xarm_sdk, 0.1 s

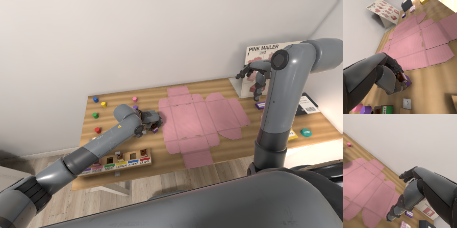R 436 -382 321, 0 0 -100, 100 0 0, 96, tips 17 -13 122, 29 106 123, 6 107 125, -18 107 121. L 493 -3 45, 0 0 -100, -43 90 0, 23, tips 17 -26 124, 25 -67 124, 6 -65 125, -13 -40 64. Base. Camera 119 -15 711, 54 -12 -83, -21 -98 0
right.set_servo_cartesian([435.9, -381.7, 320.7, -180.0, 0.0, 90.0])
right.set_gripper_position(850)
right.move_thumb(16.9, -12.7, 121.9)
right.move_index(29.1, 106.0, 123.5)
right.move_middle(5.6, 107.0, 124.6)
right.move_ring(-18.0, 106.8, 121.1)
left.set_servo_cartesian([492.7, -3.4, 45.2, 179.9, 0.3, -154.4])
left.set_gripper_position(206)
left.move_thumb(17.0, -26.2, 123.5)
left.move_index(25.3, -66.9, 124.2)
left.move_middle(5.6, -65.0, 124.8)
left.move_ring(-13.2, -40.2, 63.9)
base.move(0.0, 0.0, 0.0)

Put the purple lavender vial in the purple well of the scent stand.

left.set_servo_cartesian([492.8, -3.4, 56.1, 179.9, 0.3, -154.4])
left.set_gripper_position(72)
left.move_thumb(17.8, -42.7, 119.6)
left.move_index(24.3, -59.8, 123.4)
left.move_middle(5.6, -56.0, 121.9)
left.move_ring(-13.2, -40.2, 60.9)
